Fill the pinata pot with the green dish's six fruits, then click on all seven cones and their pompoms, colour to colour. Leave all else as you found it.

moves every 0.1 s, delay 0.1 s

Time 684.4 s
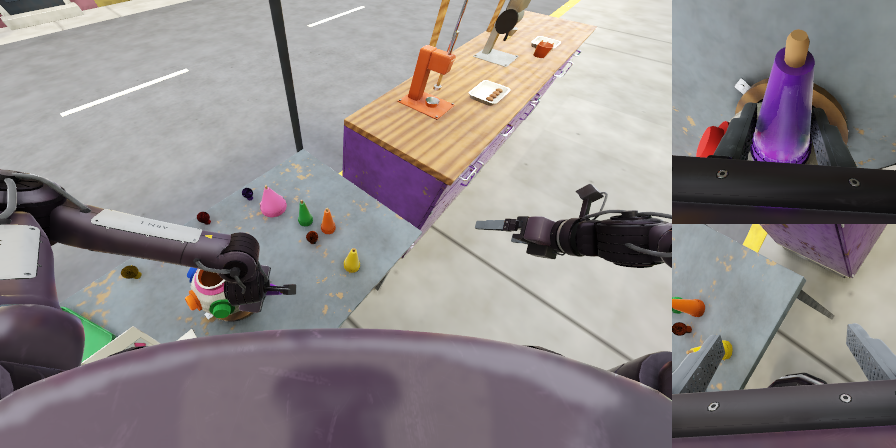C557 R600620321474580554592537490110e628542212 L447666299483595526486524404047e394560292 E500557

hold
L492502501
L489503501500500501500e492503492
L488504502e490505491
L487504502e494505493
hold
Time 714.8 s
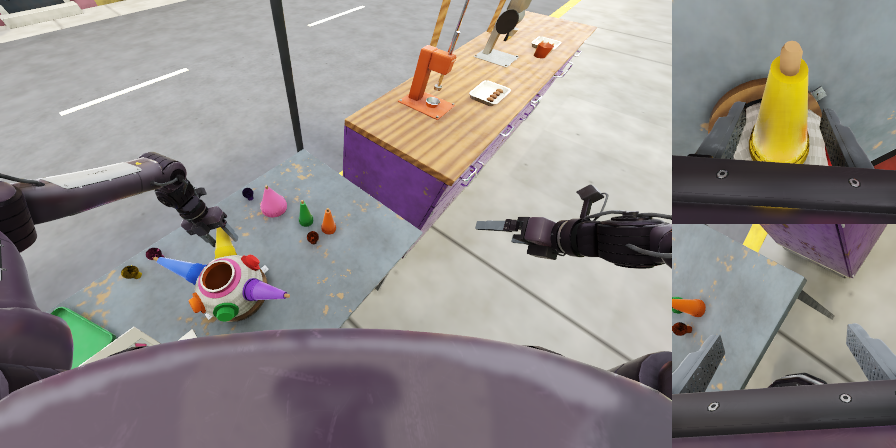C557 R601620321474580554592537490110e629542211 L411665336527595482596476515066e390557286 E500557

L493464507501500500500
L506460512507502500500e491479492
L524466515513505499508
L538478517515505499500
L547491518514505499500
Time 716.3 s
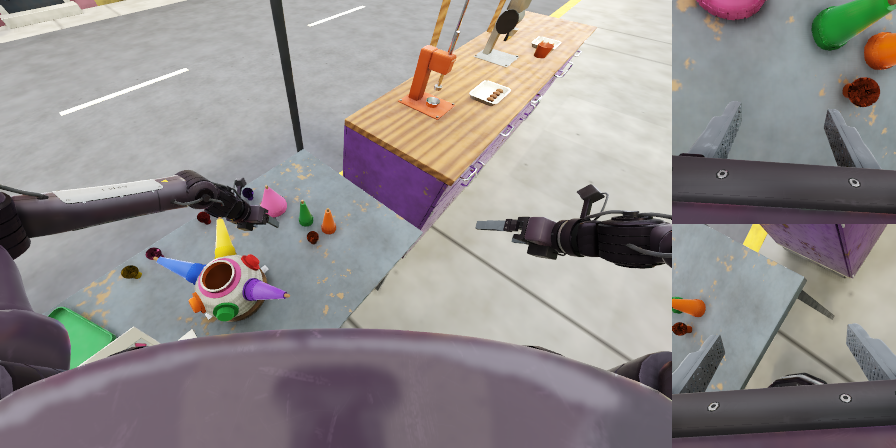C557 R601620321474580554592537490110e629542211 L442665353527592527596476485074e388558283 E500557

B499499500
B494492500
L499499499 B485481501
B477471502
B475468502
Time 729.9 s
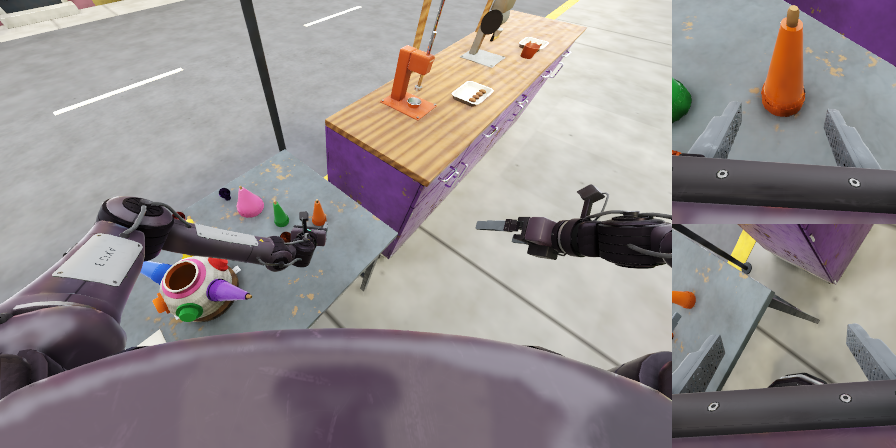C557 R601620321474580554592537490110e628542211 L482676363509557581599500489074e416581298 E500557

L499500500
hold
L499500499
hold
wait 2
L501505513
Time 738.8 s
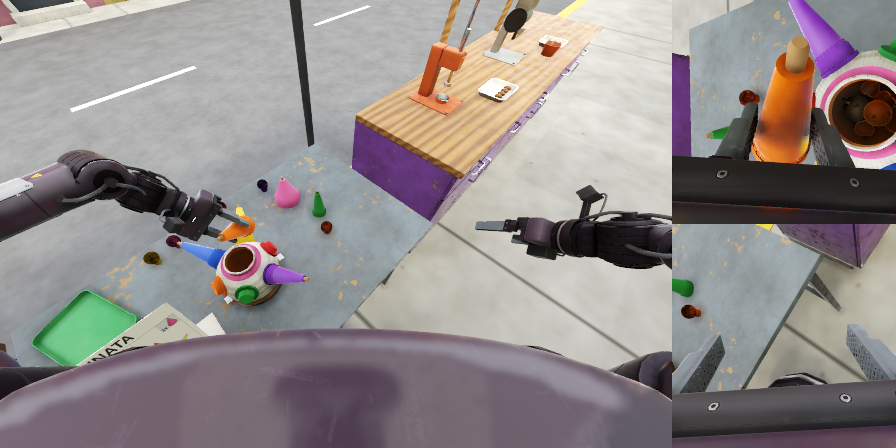C557 R601621321474580554592537490110e629542212 L438629323566575500434558453046e373551254 E500557

L479508474513528490500
L480508475515526489500
L482508478518523490500
L482509479521520492500
L477513475519516495500
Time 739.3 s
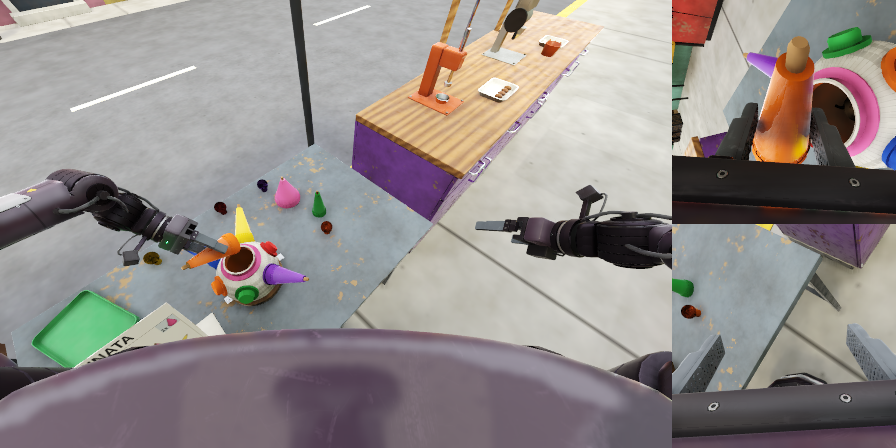C557 R601621321474580554592537490110e629542212 L426635309575564486437577512046e372552250 E500557

L471519469514510498500
L466525464507505501500
L464530463500501503500
L468535466495500502500
L475538472491500500500
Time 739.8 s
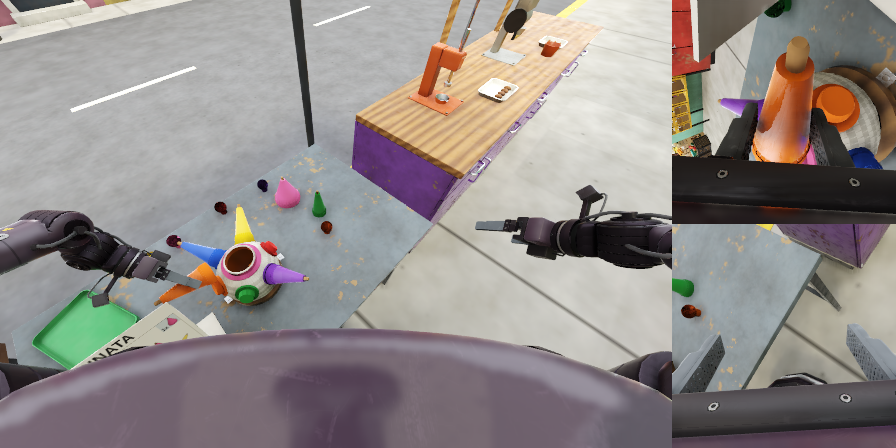C557 R601620321474580554592537491110e629542213 L409650291574566486438575524046e371553244 E500557

L485535483489500498500
L495529492489500496500
L500517496493501498500
hold
hold
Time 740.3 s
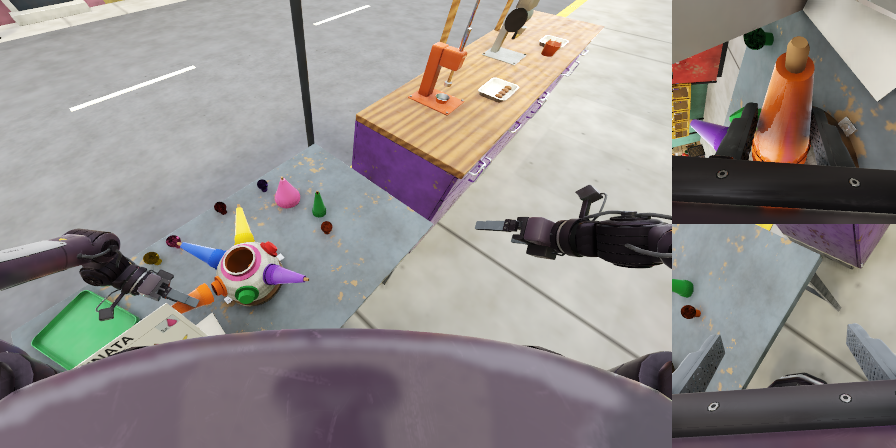C557 R601621321474580554592537490110e629542211 L405662286576560475442580513046e375559257 E500557

hold
hold
hold
L504503504
L508505507500499499500
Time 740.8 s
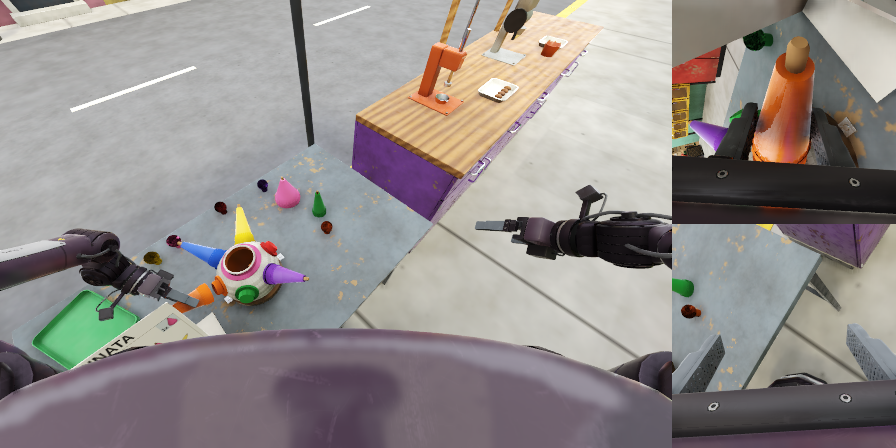C557 R601621321474580554592537490110e629542212 L406663287576560476442580513046e375559258 E500557

L509505507
L508504507
L507503507
L507503507
L507502506
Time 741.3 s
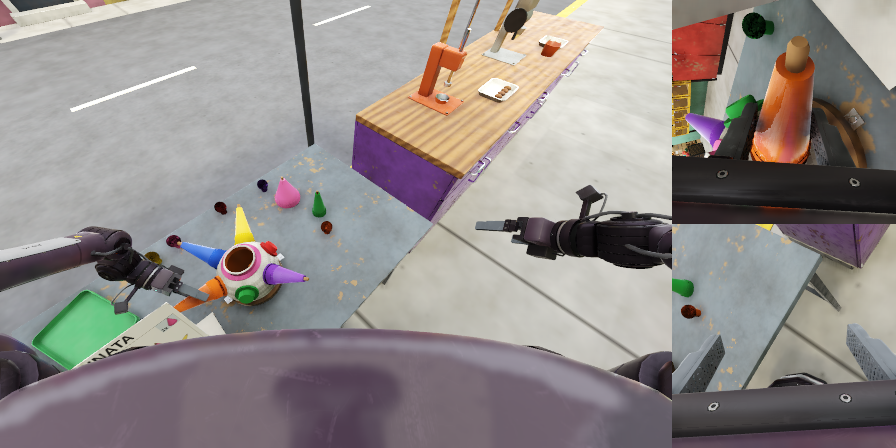C557 R601621321474580554592537490110e629542212 L410665291577559476442581512046e376562262 E500557

L507501506
L508502507
L507502506501500501500
hold
hold
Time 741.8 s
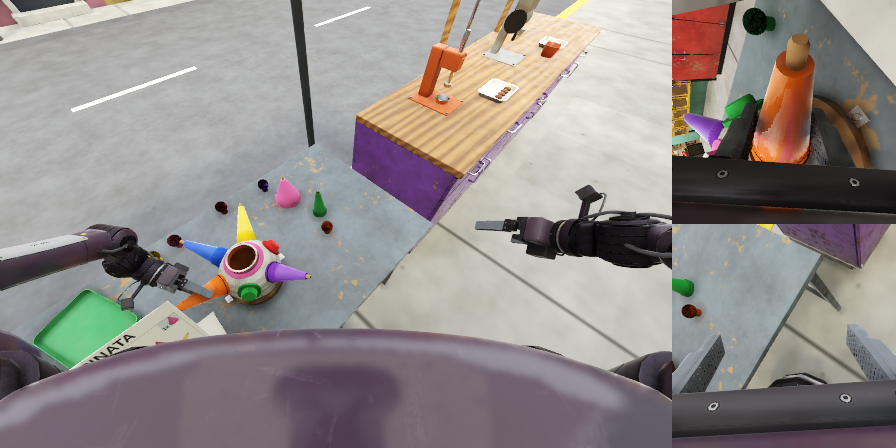C557 R601620322474580554592537491110e629543213 L411665293577559476442581512046e377562264 E500557

hold
L506503506
L507504507
L508505508
L508505509
hold
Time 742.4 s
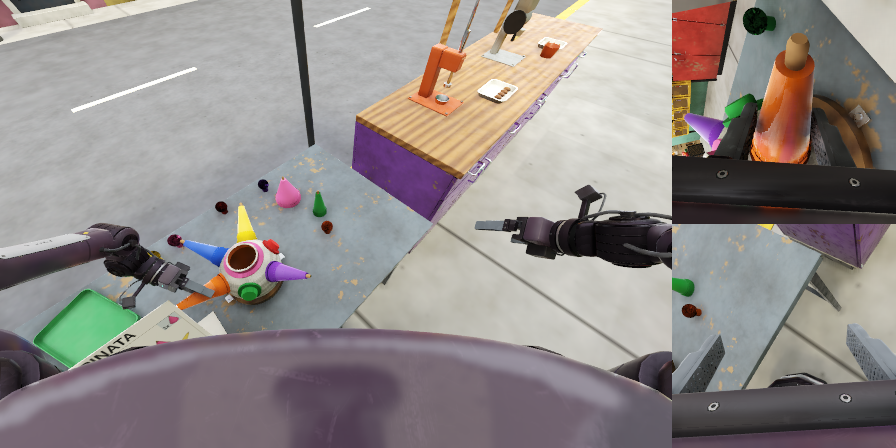C557 R601620322474580555592537491110e629543214 L412666294577559476442581512047e377563265 E500557

L507504508
L504502505
L501500502
L499499499
L497498497
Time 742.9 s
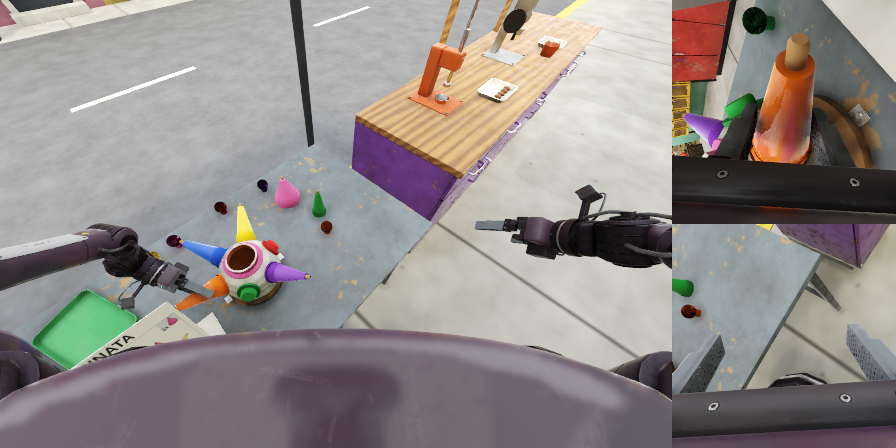C557 R601621321474580554592537490110e629542212 L411665292577559476442580512047e376562262 E500557

L497497497
hold
hold
L498498497
hold
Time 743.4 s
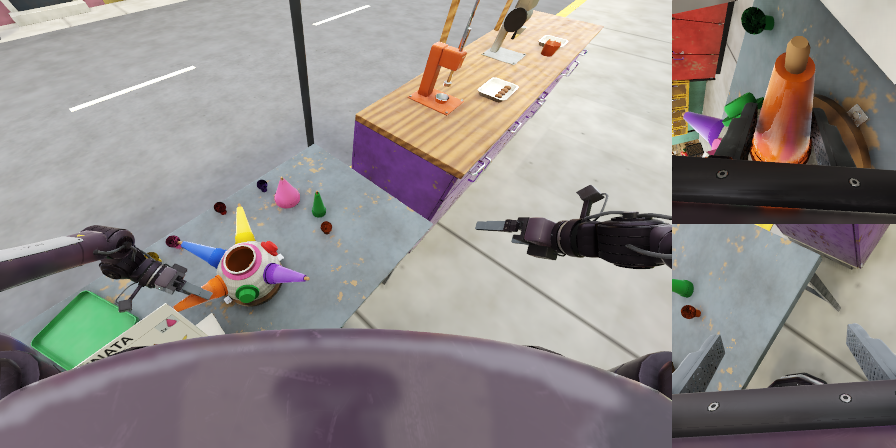C557 R601620321474580554592537490110e629542211 L411665291577560477442580513047e376561261 E500557

hold
hold
L500498498500500500520
hold
hold
hold
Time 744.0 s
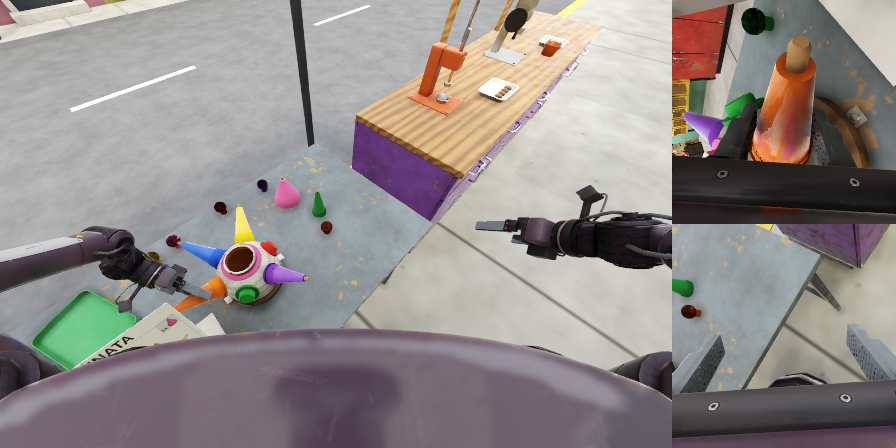C557 R601620321474580554592537490110e629542211 L410665291577559477442580512055e376562261 E500557

L500499499
hold
hold
hold
hold
L500499499
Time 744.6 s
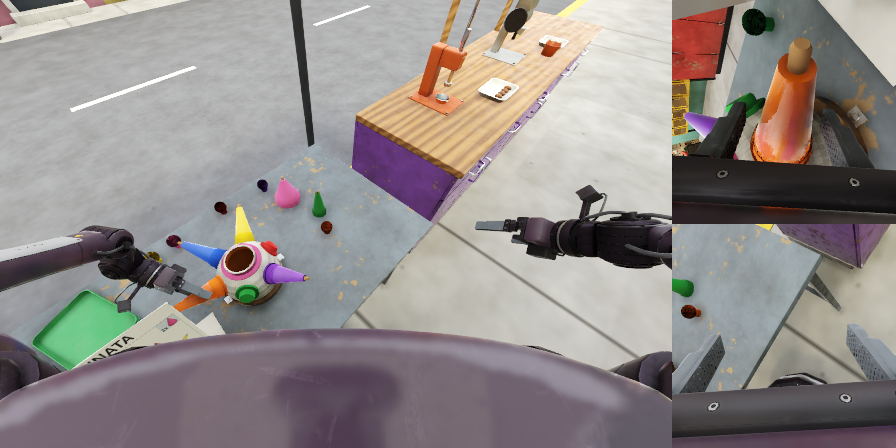C557 R601621321474580554592537490110e629542212 L410665291577559477442580513067e376561261 E500557

L498498500
L485487504
L471475508499499501500
L477471510494491506500
L492472510488482511508
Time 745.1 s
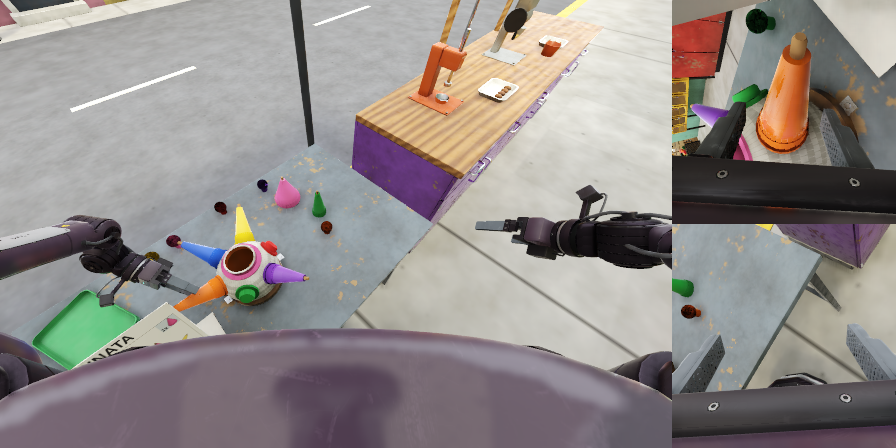C557 R601621321474580554592537490110e629542212 L402656295576562479438578506067e375558260 E500557

L504475510485478513500
L511478513485477513500
L516483518485476512500
L519488521486475511500
L520491521487474510500
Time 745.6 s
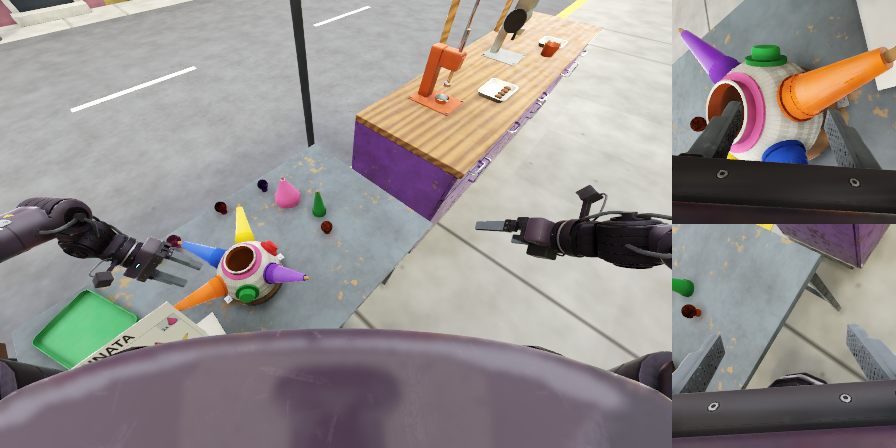C557 R601621321474580554592537490110e629542212 L408646304566575491430557456075e371553246 E500557

L520493521488473509500
L521496520489472508500
L522497519490471508500
L522498520490471506500
L522499521491471505500
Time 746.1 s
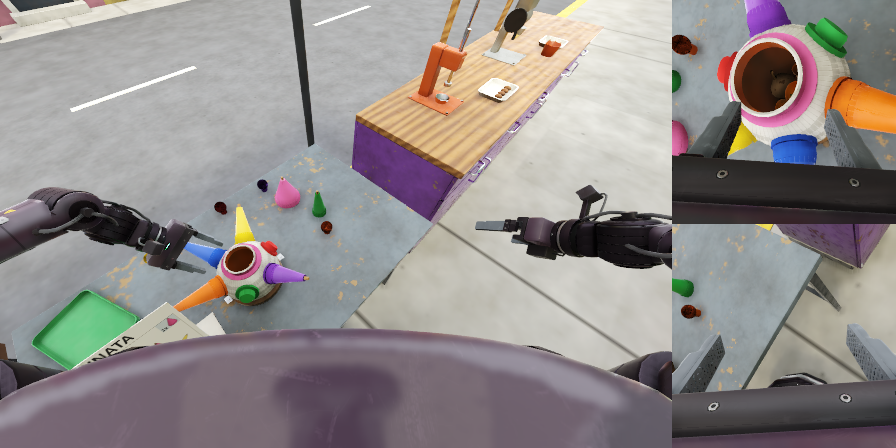C557 R601620321474580554592537490110e629542212 L419644316554584507459534415075e371552244 E500557

L521500521492471504500
L521501520493470503500
L522502520494470502500
L521502520495470502500
L521502520495469501500e504502521
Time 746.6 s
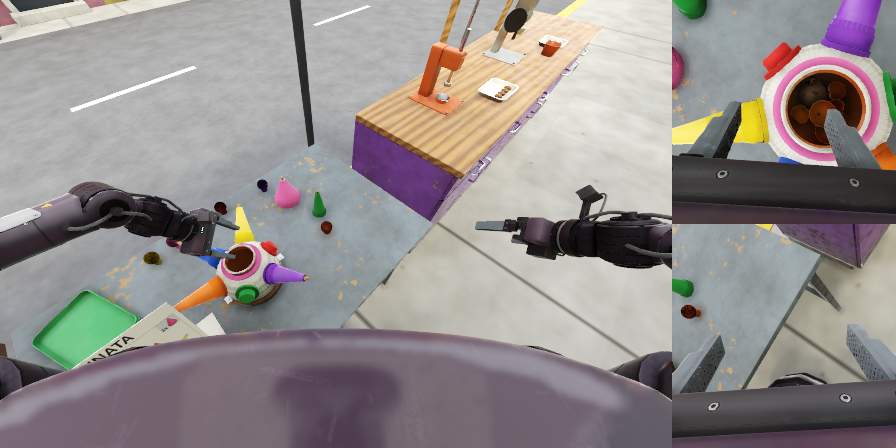C557 R601621321474580554592537490110e629542212 L431645328541589523510520403075e372554250 E500557

L522503519496469499500e505502523
L522503520498469498500e507502525
L521504520499470497500e508505525
L521504519499470496500
L520504519500469495500
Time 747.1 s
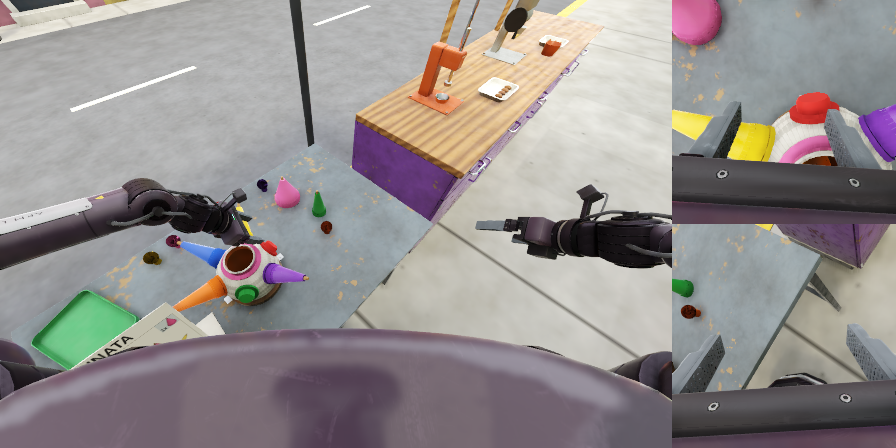C557 R601620321474580554592537490110e629542212 L443647339526589538564514424075e376555264 E500557

L520504519501470494500
L521505520502470494500
L521506519503470493500
L521506519504472492500
L526509523504477492500
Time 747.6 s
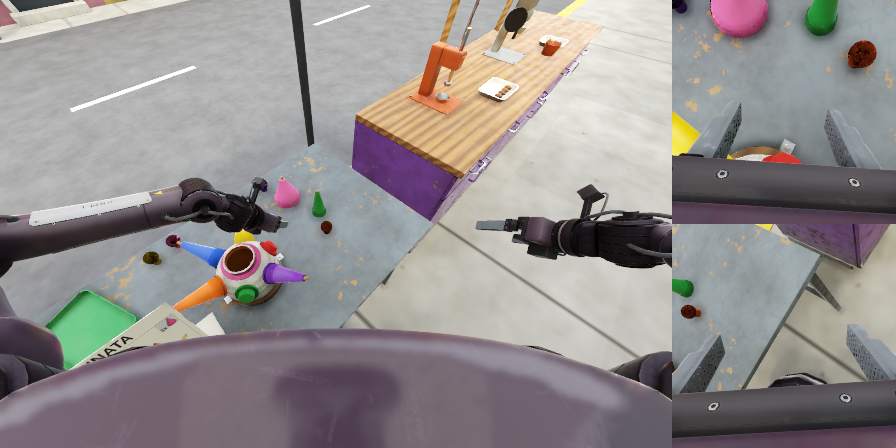C557 R601620321474580554592537490110e628542211 L455650351511584553596505471075e385563278 E500557

L532512528504483494500e533518534
L537516531502490497500e540517536
L540520534e545517534
L538523533e545517528
L532525529e543516521
